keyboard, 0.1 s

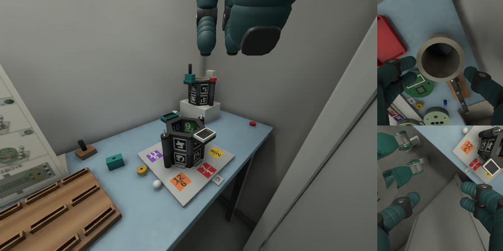R 25 -15 90, 1 100 0, 4 0 100, 53, tips 0 -35 145, 12 35 147, -12 34 146. L -809 136 -202, 1 100 0, -24 1 97, 62, tips 0 40 145, 12 -39 146, -12 -39 146. Base. Head -14 30. Camera 275, 0 50 87, 100 0 0

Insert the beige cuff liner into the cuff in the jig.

L> f3
